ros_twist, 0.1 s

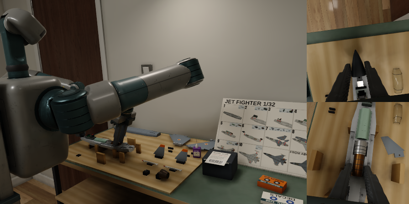R 495 20 880, 0 38 -93, 100 0 0, 30. L 494 308 883, 0 6 -100, 100 1 0, 32. Base. Camera -350 -816 1315, 80 57 -20, 57 -82 -6

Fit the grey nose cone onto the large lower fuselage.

right_twist: {linear: {x: 0.000, y: 0.000, z: 0.000}, angular: {x: 0.00, y: 0.00, z: 0.00}}
right_gripper: {position: 0.030}
left_twist: {linear: {x: 0.000, y: -0.004, z: -0.009}, angular: {x: 0.00, y: 0.00, z: 0.00}}
left_gripper: {position: 0.029}
cmd_vel: {linear: {x: 0.000, y: 0.000}, angular: {z: 0.00}}
